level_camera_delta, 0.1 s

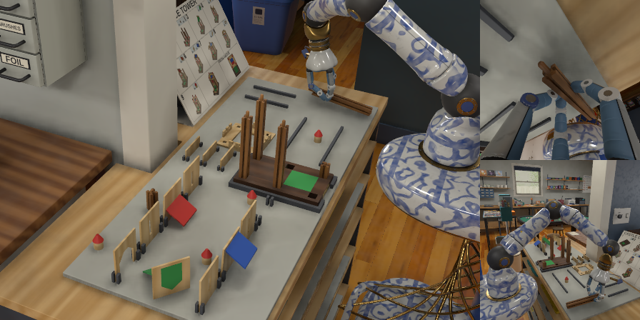R 298 943 1733, 21 97 -14, 97 -22 -5, 10, tips 0 -4 146, 25 13 145, -5 5 147. Base. Camera 991, 2 57 82, 100 -4 0

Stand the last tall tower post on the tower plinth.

R500483500500500500503t500520487i475486487m527483477 B500500500
